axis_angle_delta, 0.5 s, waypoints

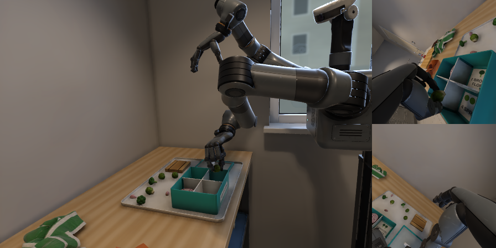R 504 50 477, 0 0 -100, 100 0 0, 96, tips 17 -13 122, 29 106 123, 6 107 125, -18 107 121. L 454 165 112, -16 39 -91, -49 -83 -27, 10, tips 16 -27 123, 25 -62 124, 6 -45 64, -13 -42 56. Base. Camera 271 928 427, 35 -92 -19, -94 -35 -6

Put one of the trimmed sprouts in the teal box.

right position: 0.0 0.1 0.1
left position: 0.1 -0.1 -3.2; rotation: -0.16 0.73 0.66 0.8; gripper: 0.0; thumb: 0.2 -0.9 -0.2; index: -0.1 0.8 -0.3; middle: 0.0 0.0 0.0; ring: 0.0 0.0 0.0
base: 0.0 0.0 0.0
